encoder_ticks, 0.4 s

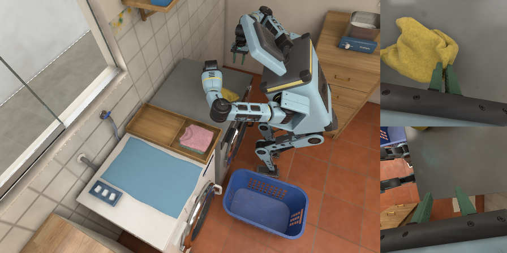R joints 139 56 -83 129 -67 88 -9, 381 -182 978, 1 20 -98, 100 -9 -1, 46. L joints 134 24 -90 97 102 -89 -20, 502 59 931, -1 -7 -100, 100 -5 0, 8. Torso joints 323. Base. Camera 244 1070 2023, 24 -53 -82, -95 -28 -10
3633,2682,1101,3521,1285,3050,1948,46,3571,2321,1021,3154,3212,1034,1826,8,323,0,0,2048

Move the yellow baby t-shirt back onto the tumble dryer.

3633,2682,1101,3521,1285,3050,1948,46,3542,2299,1009,3092,3183,1046,1783,8,323,0,0,2048
